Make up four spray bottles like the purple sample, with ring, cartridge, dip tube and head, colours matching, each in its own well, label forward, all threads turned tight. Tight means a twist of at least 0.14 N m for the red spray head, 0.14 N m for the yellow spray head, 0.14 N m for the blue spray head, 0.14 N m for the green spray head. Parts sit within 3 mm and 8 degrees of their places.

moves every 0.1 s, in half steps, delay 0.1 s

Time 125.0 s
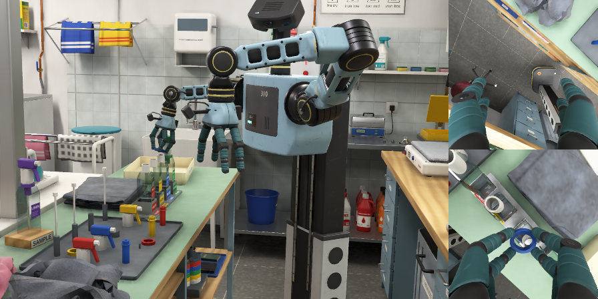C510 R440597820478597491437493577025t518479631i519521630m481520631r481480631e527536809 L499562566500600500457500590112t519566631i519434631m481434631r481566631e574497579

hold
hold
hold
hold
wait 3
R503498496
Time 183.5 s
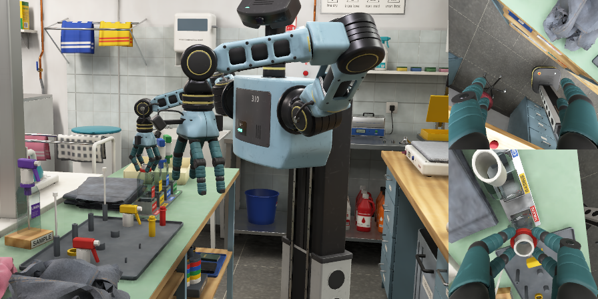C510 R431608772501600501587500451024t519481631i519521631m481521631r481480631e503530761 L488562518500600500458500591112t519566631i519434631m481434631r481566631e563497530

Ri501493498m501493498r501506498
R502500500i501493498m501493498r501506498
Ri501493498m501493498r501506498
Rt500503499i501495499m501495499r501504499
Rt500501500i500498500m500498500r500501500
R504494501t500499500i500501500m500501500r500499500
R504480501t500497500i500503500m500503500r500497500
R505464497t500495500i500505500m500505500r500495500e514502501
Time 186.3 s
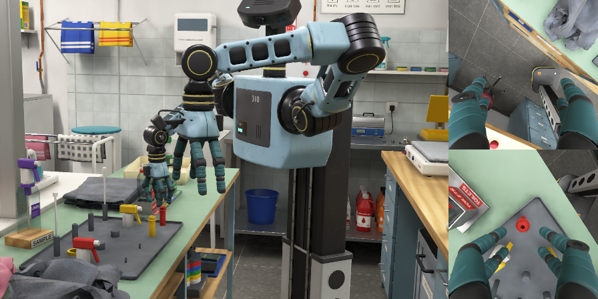C510 R447627733504600504565500424050t519467631i519533631m481533631r481467631e501529761 L488562518500600500458500591112t519566631i519434631m481434631r481566631e563497530

R500540500500502500500t500512500i500488500m500487500
R500538500t500513500i500487500m500487500r500512500
R502526500t500512499i500488499m500488499r500512500
Rt500503499i500495498m500495498r500504499
Rt500506498i500490497m500490497r500509498
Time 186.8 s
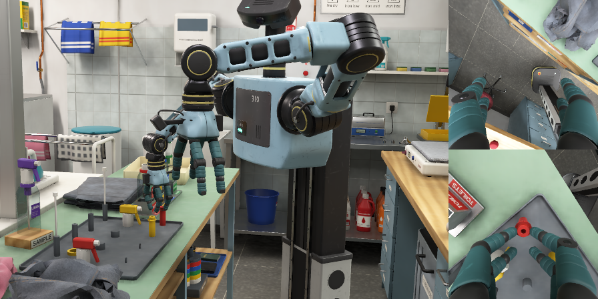C510 R447634733504600503564500423017t519484631i519517631m481516631r481483631e497531761 L488562518500600500458500591112t519566631i519434631m481434631r481566631e563497530

Rt500506498i500490497m500491497r500508497
Ri500491497
Ri500491497
R502498500t500506498
R502482500
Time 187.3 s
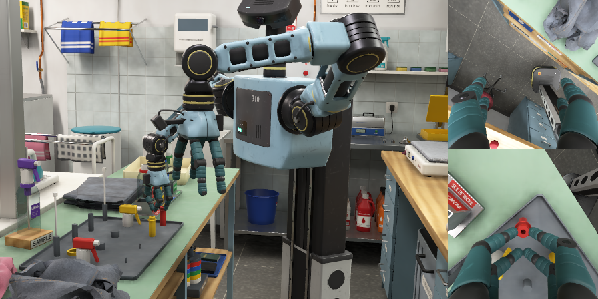C510 R447634733504600504564500423015t519485631i519516631m481507628r481491628e496531761 L488562518500600500458500591112t519566631i519434631m481434631r481566631e563497530

R502460500
R502428502e544490502
R497400508500500498500e553488502
R483388527501500494500e546488502
R468384551504500489500e520492500
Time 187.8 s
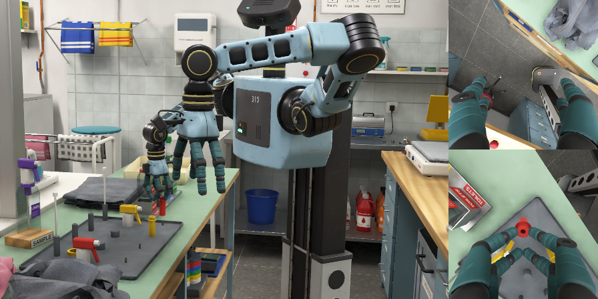C510 R446623734504600504564500423015t519485631i519516631m481507628r481492628e502529761 L488562518500600500458500591112t519566631i519434631m481434631r481566631e563497530

R452388573505500485500e492498499
R444388585506500481500e472504499
R439388590506500479500e456504498
R439388590506500479500e440510497
R441392589508500479500
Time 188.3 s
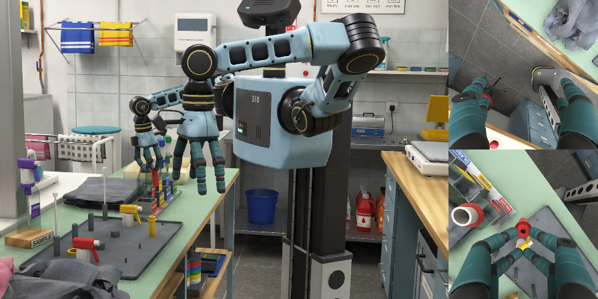C510 R437601749515599507564496423015t519485631i519516631m481507628r481492628e502529761 L488562518500600500458500591112t519566631i519434631m481434631r481566631e563497530

R444402585508500481500
R447428578507500483500
R455454567507500485500
R469478547506500489500
R482490529
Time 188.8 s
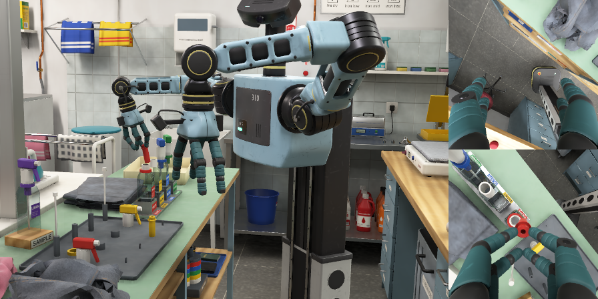C510 R426585765527596511563491423015t519485631i519516631m481507628r481492628e489530759 L488562518500600500458500591112t519566631i519434631m481434631r481566631e563497530

hold
Rt500505498i500493498m500501500r500499500
Rt500503499i500496499m500504501r500496501
hold
hold
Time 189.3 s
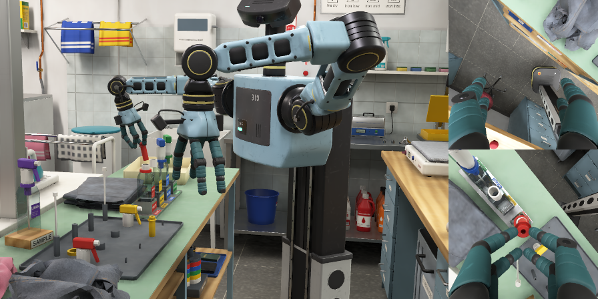C510 R424585768529595512563491423015t519485631i519516631m481508629r481490629e485531758 L488562518500600500458500591112t519566631i519434631m481434631r481566631e563497530

R500512498503498496500r500498501
R502522498503498492500
R502524498
R502518500503500496500
R498510498
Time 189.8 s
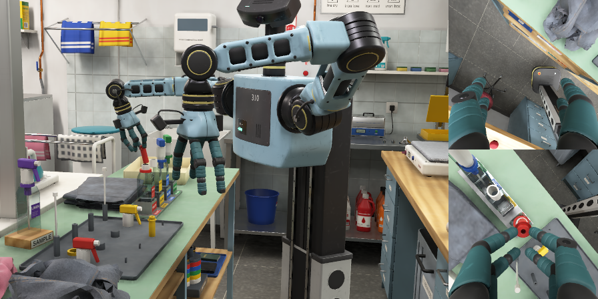C510 R424588767532594514563490423016t519485631i519516631m481510629r481487630e483531758 L488562518500600500458500591112t519566631i519434631m481434631r481566631e563497530

R494506497
R496504497499500504500
R502504498496500509500
R513502504492500521500
R523500506488500530500
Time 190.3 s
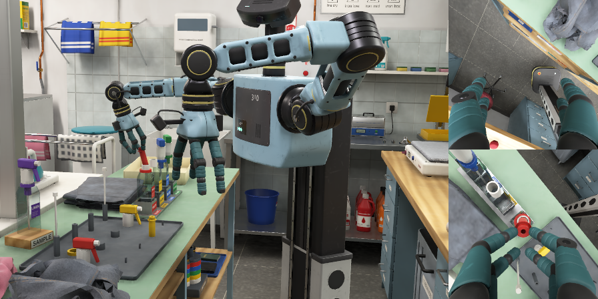C510 R423589767530595513564491423016t519485631i519516631m481510629r481487630e483532758 L488562518500600500458500591112t519566631i519434631m481434631r481566631e563497530

R529504509487506536500
R529510509487514536500i500494498r500501500
R521520510491524527500t500504499i500493498m500499500r500502499e557500508
R509526508495534515500i500492497m500498499r500503499e528504503
R501534508499540506500t500505499i500491497m500497499r500503499e504510501
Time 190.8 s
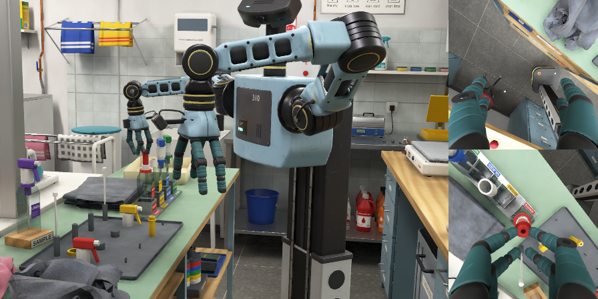C510 R427592769509599505558499419015t519485631i519516631m481510629r481488629e497529761 L489562518500600500458500591112t519566631i519434631m481434631r481566631e563497530

R499536508500542502500m500497499r500503499
R499538506500536500500t500506498
R501536504500526500500i500491497
R502528502500516500500t500504499i500494498m500502501r500498501
R504518501t500503499i500495498m500503501r500497501
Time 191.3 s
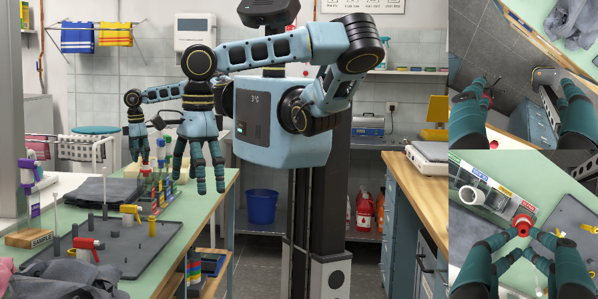C510 R426599770509600503537499407015t519485631i519516631m481507628r481491628e497530761 L488562518500600500458500591112t519566631i519434631m481434631r481566631e563497530

hold
R502504498500502500500
hold
hold
hold
R502498500t500502499i500497499
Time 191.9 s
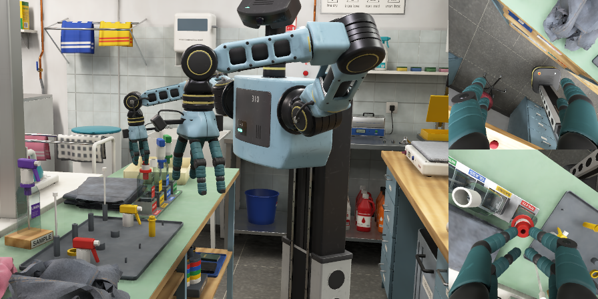C510 R427601770510600502535499406015t519485631i519516631m481510629r481488629e496530761 L488562518500600500458500591112t519566631i519434631m481434631r481566631e563497530

R502494498t500501500i500501500
R499484492500498500500t500498500i500502500m500502500r500498500
R496474479500494500500t500496500i500504500m500505500r500495500
R483472448500482502500t500489500i500510500m500513501r500488501
R471476415500472502500t500483500i500515500m500520502r500481502
R460486387500462500500m500518502
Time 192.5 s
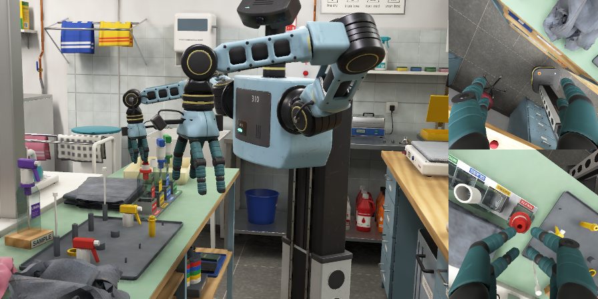C510 R425598767509600503538499407024t519480631i519521631m481515629r481484629e496530760 L488562518500600500458500591112t519566631i519434631m481434631r481566631e563497530

R453492369500456500500m500513501r500488501
R450496361500452500500
R451498359500452502500i500502500
R451498359500452502500m500502500r500498500
R451498359498452502500
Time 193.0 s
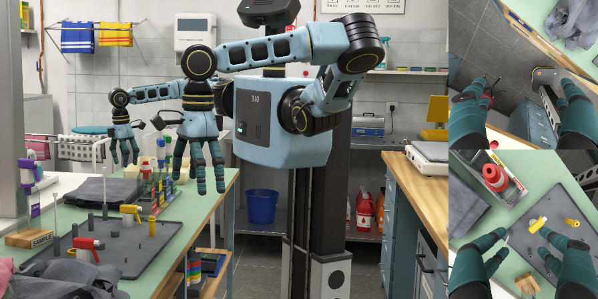C510 R416597743508600506563500422051t519466631i519533631m481533631r481468631e485532758 L488562518500600500458500591112t519566631i519434631m481434631r481566631e563497530

R451498357498452500500
R451498357498452500500
R449498356500452502500
R449498356500452502500
R449498356498452502500e407520422
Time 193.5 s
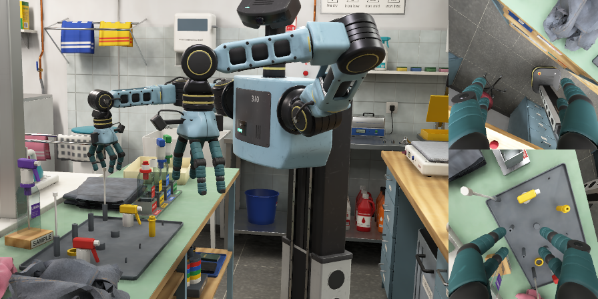C510 R405597715506600508585499447051t519466631i519533631m481533631r481467631e468537750 L488562518500600500458500591112t519566631i519434631m481434631r481566631e563497530

R451498359498452502500
R451496359500452502500
R451496359500452502500
R451496359500452502500
R451498359497452504500
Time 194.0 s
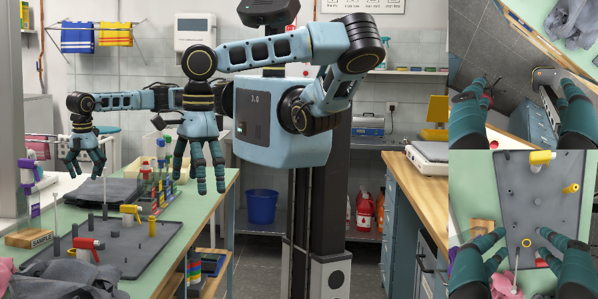C510 R395596686503600509597499477051t519466631i519534631m481533631r481467631e450541733 L488562518500600500458500591112t519566631i519434631m481434631r481566631e564497530

R451498359497454504500
R452498365499454504500
R460498385500462502500
R470498411500470502500
R482498444500480502500
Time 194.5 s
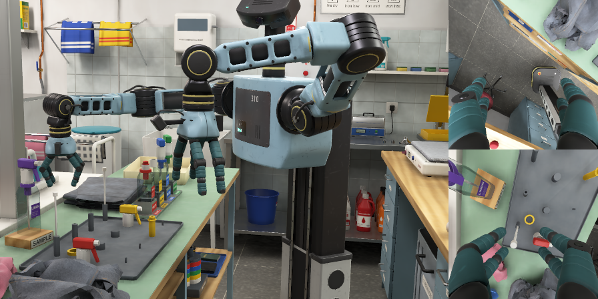C510 R384596659500600509600499509051t519466631i519534631m481533631r481467631e439543708 L488562518500600500458500591112t519566631i519434631m481434631r481566631e564497530

R489498470
hold
hold
hold
hold
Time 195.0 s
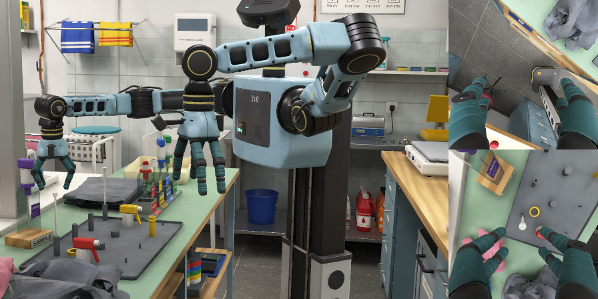C510 R382596651499600509598499517051t519466631i519534631m481533631r481467631e437542700 L488562518500600500458500591112t519566631i519434631m481434631r481566631e564497530

hold
hold
hold
R501498504
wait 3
R504508503t500506500i500494500m500494500r500506500
R504516503t500512500i500488500m500488500r500512500
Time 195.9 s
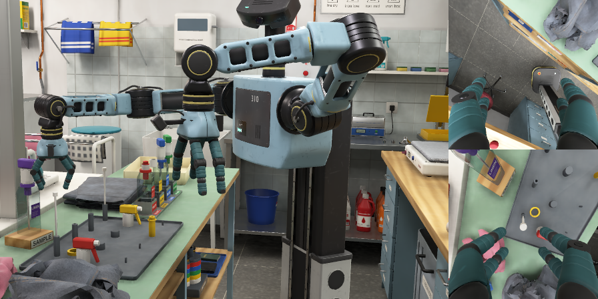C510 R381596652499600509598500517051t519466631i519533631m481533631r481467631e437542700 L488562518500600500458500591112t519566631i519434631m481434631r481566631e564497530

R502532502t500512500i500488500m500488500r500512500
R502542500t500512500i500488500m500488500r500512500
R502540500498498502500t500512500i500488500m500488500r500512500
R502530500t500506500i500494500m500494500r500506500
Rt500504499i500493498m500493498r500507498
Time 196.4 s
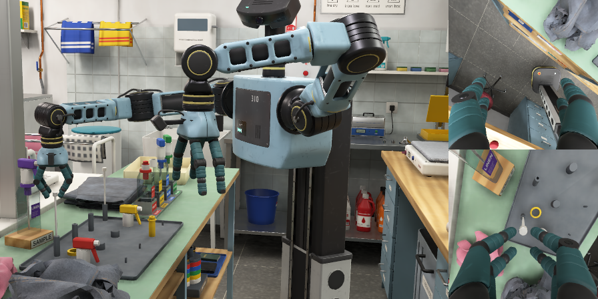C510 R381603652499600509598500518017t519484631i519517631m481517631r481483631e438545700 L488562518500600500458500591112t519566631i519434631m481434631r481566631e564497530

R502506502500500500500t500504500i500496500m500496500r500505500
Rt500503499i500496499m500496499r500504499
Rt500505499i500493498m500493498r500507498
Rt500504498
Rt500505498i500491497m500494498r500506498
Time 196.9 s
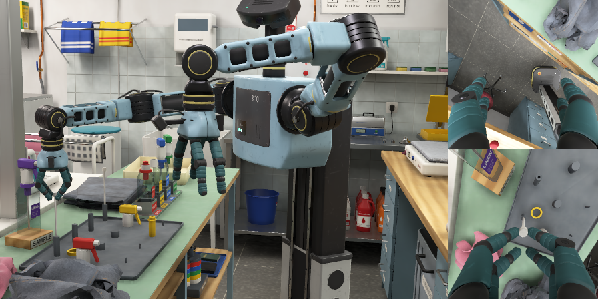C510 R381604652499600509598500518010t519487631i519513631m481510630r481490630e438545700 L488562518500600500458500591112t519566631i519434631m481434631r481566631e564497530

R504498503i500492497
R504482503
R504462503
R502428500
R502398500
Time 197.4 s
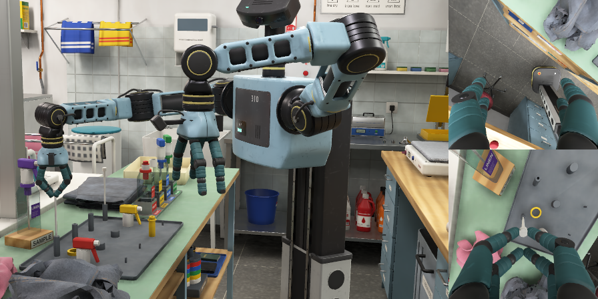C510 R381601652499600509598500518009t519488630i519513631m481507629r481493629e438545700 L488562518500600500458500591112t519566631i519434631m481434631r481566631e564497530

R502374500
R505362505
R512368523500496502500
R524382547497490504500
R538412580497484506500
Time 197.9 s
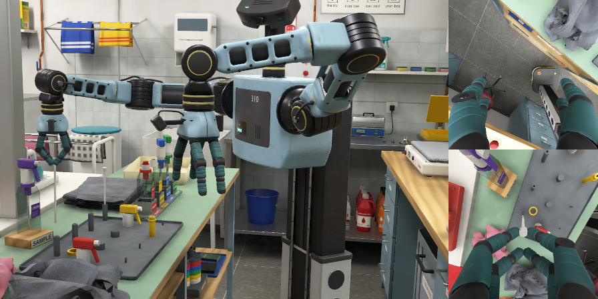C510 R382577653498600508598501519009t519488630i519513631m481507629r481493629e437536701 L488562518500600500458500591112t519566631i519434631m481434631r481566631e564497530

R551438609495478507500
R560458629494474509500
R564470638496472509500
R566476638497470508500
R566478638499470506500
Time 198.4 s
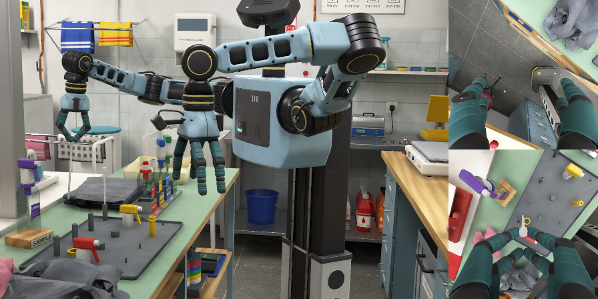C510 R392565674490599504594509534009t519488630i519513631m481507629r481493629e445533724 L488562518500600500458500591112t519566631i519434631m481434631r481566631e564497530

R566478638499472506500
R566478638499472506500
R568480639501472504500
R568480639502470502500
R566480638504470503500
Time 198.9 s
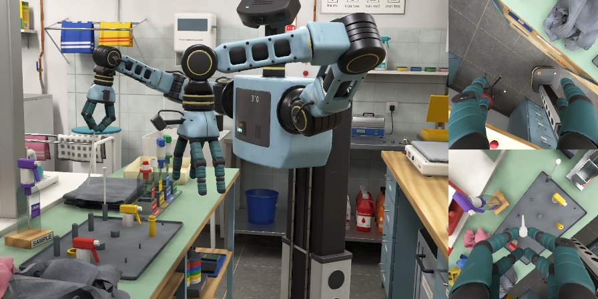C510 R404561701484599500585514551009t519488630i519513631m481507629r481493629e464533747 L488562518500600500458500591112t519566631i519434631m481434631r481566631e564497530

R567478636504470501500e608504554
R567478636504472499500e606510544
R567478636505472497500
R566480638507472495500e591500523
R564480638507470493500e592480517
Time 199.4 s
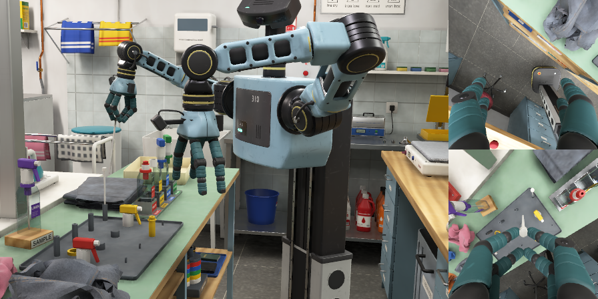C510 R416557728483599499573513567009t519488630i519513631m481507629r481493629e486534759 L488562518500600500458500591112t519566631i519434631m481434631r481566631e563497530

R566480638510470492500e594462511
R565476636510470492500e589448504
R565476634512472490500e580436496
R562476627510472490500e569432490
R553478609510476492500e555432486
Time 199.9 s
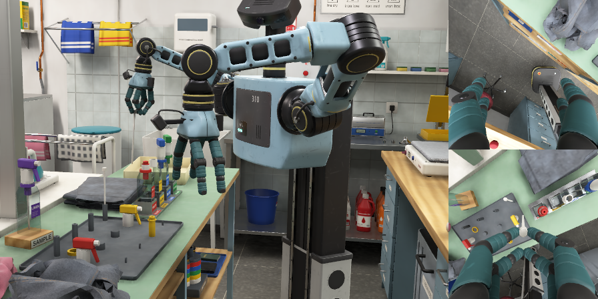C510 R429553755489599501558505581009t519488630i519513631m481507629r481493629e504528761 L488562518500600500458500591112t519566631i519434631m481434631r481566631e563497530

R541482585507482493500e541444485
R528486556
R517492532505494497500
hold
hold
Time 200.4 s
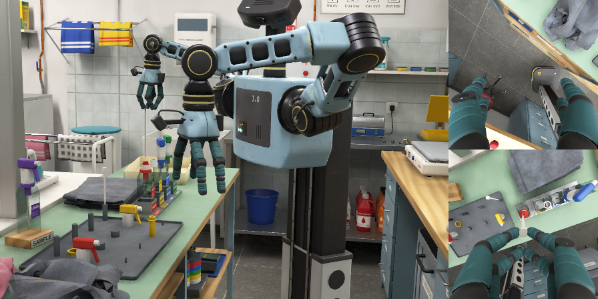C510 R435550769493600504550500587009t519488630i519513631m481507629r481493629e512518759 L488562518500600500458500591112t519566631i519434631m481434631r481566631e563497530

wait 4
R504498499
hold
hold
hold
R502508498
R503518496502500500500
R502528498
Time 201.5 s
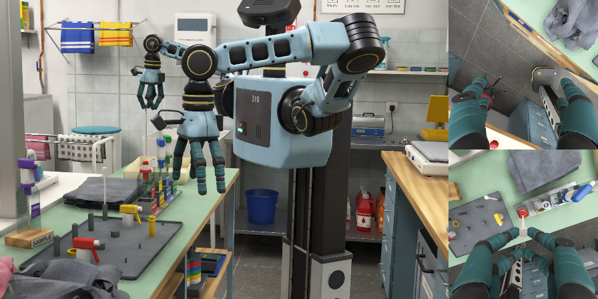C510 R436550769493600505550499587009t519488630i519513631m481507629r481493629e512518759 L488562518500600500458500591112t519566631i519434631m481434631r481566631e563497530

R502534498
R502550498
R502568500
R504592501
R504608501
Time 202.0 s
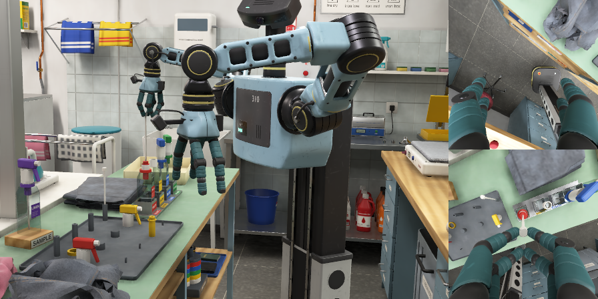C510 R435559769493600506550498587009t519488630i519513631m481507629r481493629e514519759 L488562518500600500458500591112t519566631i519434631m481434631r481566631e563497530

R504618499
R504620499e508520503
R504622499e501520504
R502618498e495520505
R502606498e491516504
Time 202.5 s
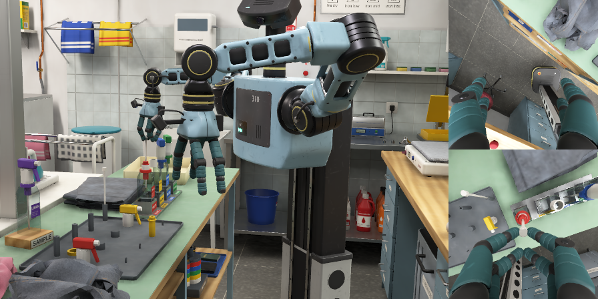C510 R435582769494600505550498587009t519488630i519513631m481507629r481493629e515522759 L488562518500600500458500591112t519566631i519434631m481434631r481566631e563497530

R504586499e489514504
R504558501
R502534500
hold
hold
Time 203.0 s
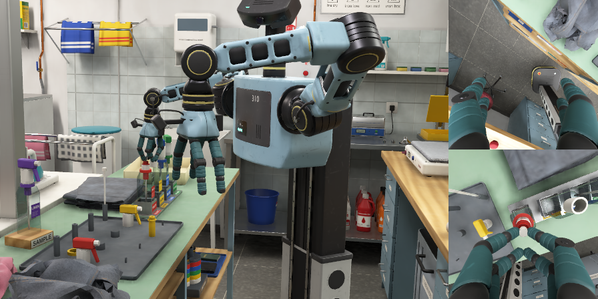C510 R435598769493600505550499587009t519488630i519513631m481507629r481493629e513525760 L488562518500600500458500591112t519566631i519434631m481434631r481566631e563497530

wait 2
Rt500502500i500496499m500499500r500501500
R502496498t499500500i500499500m500499500r500499500
R501484494t500498500i500502500m500502500r500498500
R499470484t500496500i500504500m500505500r500496500
R492462454500496500500t500489500i500511500m500513501r500487501
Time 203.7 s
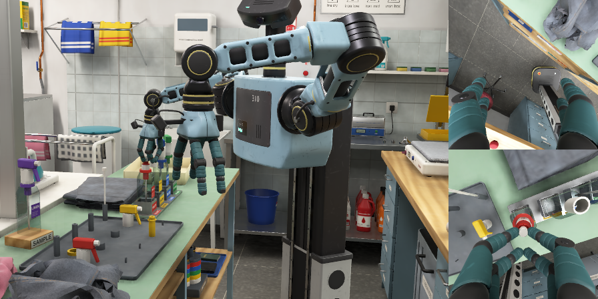C510 R435598769493600506550499587011t518486631i519514631m481507629r481492629e513525760 L488562518500600500458500591112t519566631i519434631m481434631r481566631e563497530

R484464422500494498500t500478500i500523500m500525502r500474502
R475484390498490498500t500477500i500524500m500527502r500472502
R471506373498490498500i500517500m500521501e452512505
R466524364496490497500m500513500r500488500
R466534362496490497500
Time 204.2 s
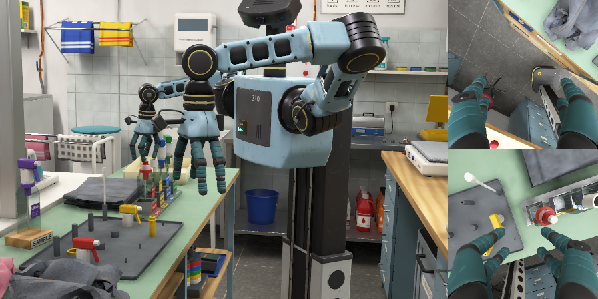C510 R432594754494600505546498589059t519462631i519537631m481534631r481466631e509524760 L488562518500600500458500591112t519566631i519434631m481434631r481566631e563497530

R467538360496490497500
R469540360498490500500
R469540358498490500500r500499500
R469538358498488500500
R469540360496488499500
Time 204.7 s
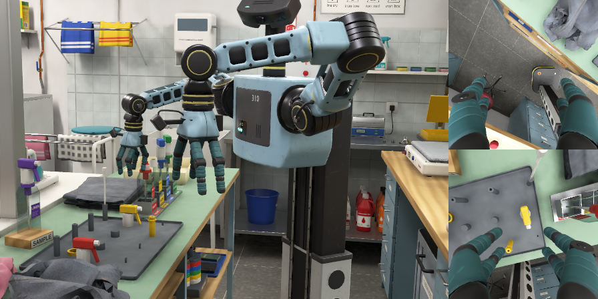C510 R424601726495600504540498592064t519460631i519540631m481540631r481461631e492528760 L488562518500600500458500591112t519566631i519434631m481434631r481566631e563497530

R469540360496488497500
R467540360496490497500
R467540360496490499500
R469538360498490500500
R469538358498490500500
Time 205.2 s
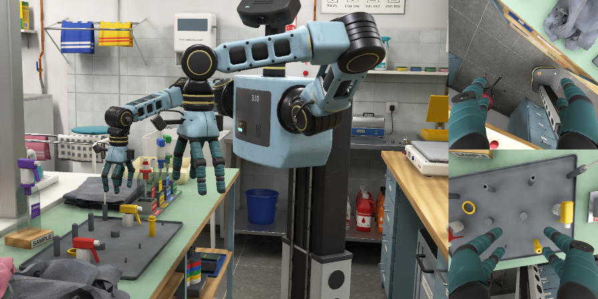C510 R417610698497600502533499594064t519460631i519540631m481540631r481460631e470538752 L488562518500600500458500591112t519566631i519434631m481434631r481566631e563497530

R469538358498490500500
R467540358496490499500
R467540360498490500500e421544390
R468540362498488500500
R468538364498488500500
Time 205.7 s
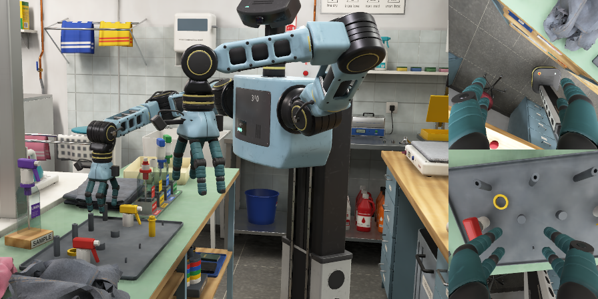C510 R410618670499600501526499596064t519460631i519540631m481540631r481460631e451549733 L488562518500600500458500591112t519566631i519434631m481434631r481566631e564497530

R469536368498490500500
R474530387498492500500
R479524413498494502500
R488514445
R493508472
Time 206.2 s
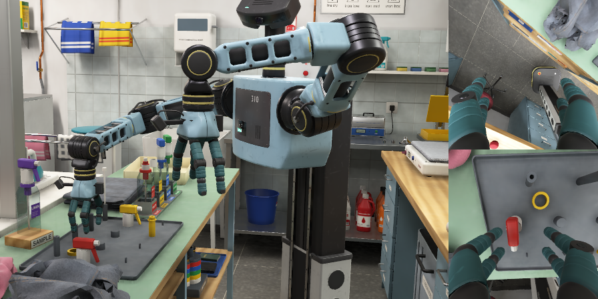C510 R405625645501600501520499598064t519460631i519540631m481540631r481460631e442555711 L488562518500600500458500591112t519566631i519434631m481434631r481566631e564497530

R496504489498498502500
hold
R500500502
R502498502500500500500
R502498502
